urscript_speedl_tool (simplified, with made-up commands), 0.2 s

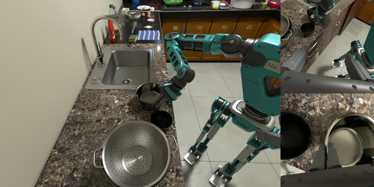R 83 574 498, -50 86 0, -52 -30 80, 10. L 359 359 210, -36 63 69, 90 4 43, 94. Camera 639, -2 71 70, 100 3 0

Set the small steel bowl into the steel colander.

right: speedl(in_tool([0.084, 0.018, -0.127, 0.07, 0.05, -0.15]), a=5)
right: rq_move(255)
left: speedl(in_tool([0.000, 0.000, 0.000, 0.00, 0.00, 0.00]), a=5)
left: rq_move(0)
